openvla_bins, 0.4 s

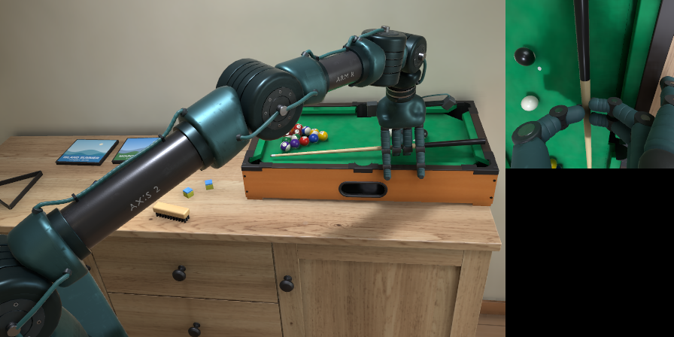R 334 -47 1138, 18 73 66, -11 68 -72, 4, tips 0 -16 129, 35 91 138, 12 7 131, -12 7 131, -35 91 139. Camera 727, -11 -83 -55

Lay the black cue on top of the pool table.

129 135 132 128 128 128 0 128 128 128 128 128 128 128 128 128 128 128 128 128 128 128
